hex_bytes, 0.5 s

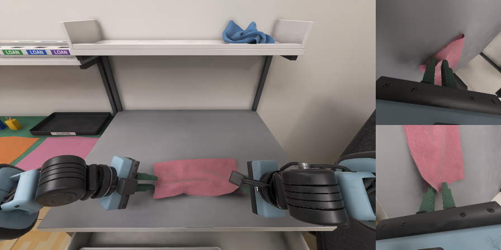R 154 388 254, -17 78 60, 0 -61 80, 16. L -104 391 261, 61 67 42, 25 -67 70, 14. Base. Head 0 36. Camera 539, 0 59 81, 100 0 0

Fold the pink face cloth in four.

7407EF6E38147F4842DAD88B7DB6BD7EB80880EDF4800800800800800
